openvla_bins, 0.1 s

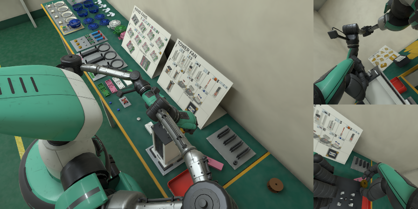R 105 98 849, 2 62 79, 95 -25 16, 23, tips 14 28 124, 24 67 125, 7 65 125, -10 42 56, -22 42 51. L 16 70 891, 42 89 18, -35 -3 94, 0, tips 21 -44 80, 17 -50 125, 6 -43 75, -10 -40 66, -22 -39 60. Base. Camera 985, -4 -61 -79

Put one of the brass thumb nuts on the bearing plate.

129 127 128 125 103 95 88 128 127 128 128 127 128 128 128 128 128 129 131 128 127 129 128 128 128 128 128 128 0 128 128 128 128 128 128 128 128 128 128 128 128 128 128 128 128 128 128
